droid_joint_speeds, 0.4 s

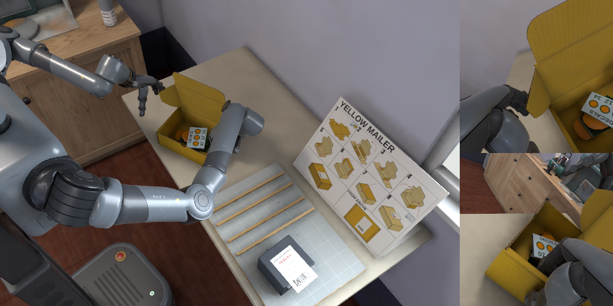R joints 43 29 -37 69 83 -81 -77, 585 -112 891, 2 0 -100, -26 97 -1, 3, tips 17 33 123, 24 53 124, 6 53 124, -13 53 122. L joints 40 69 -63 132 33 -71 98, 498 136 1005, -6 -24 -97, -96 -25 12, 96, tips 16 13 122, 29 -108 122, 6 -107 125, -18 -107 121. Torso joints 757. Base. Camera 21 -731 2019, 41 42 -81, 71 -70 0

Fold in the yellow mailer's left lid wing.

[0.00, 0.00, 0.00, 0.00, 0.00, 0.00, 0.00, 1.00, 0.000, 0.000, 0.000, 0.000, 0.000, 0.000, 0.000, 0.000, 0.000, 0.000, 0.000, 0.000, 0.06, 0.07, -0.02, -0.04, 0.22, 0.23, -0.57, 0.00, 0.000, 0.000, 0.000, -0.003, 0.018, 0.006, 0.000, 0.000, 0.000, 0.000, 0.000, 0.000, 0.000, 0.000, 0.000, 0.000]
